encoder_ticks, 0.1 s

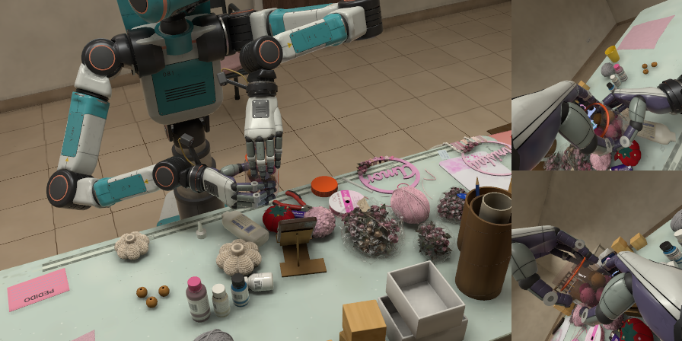R joints 39 31 -45 118 23 -24 111, 542 71 173, 9 100 0, 100 -9 0, 63, tips 15 8 123, 21 87 123, 4 84 123, -13 87 119, -28 83 106. L joints 117 43 -94 117 75 -69 57, 539 59 215, 0 0 -100, -93 37 0, 64, tips 15 -6 123, 22 -84 123, 4 -87 123, -12 -80 119, -28 -81 107. Torso joints 257. Camera 1445 -208 876, -78 22 -59, 33 94 -8
2495,2399,1532,3389,2308,1773,3316,63,15,8,123,21,87,123,4,84,123,-13,87,119,-28,83,106,3383,2537,974,3375,2904,1265,2696,64,15,-6,123,22,-84,123,4,-87,123,-12,-80,119,-28,-81,107,257

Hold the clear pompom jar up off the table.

2490,2397,1535,3394,2303,1769,3317,48,18,47,112,20,61,121,4,73,121,-13,82,119,-27,81,107,3383,2537,973,3377,2899,1266,2699,50,15,-8,123,22,-83,123,4,-86,123,-12,-80,119,-28,-81,107,257
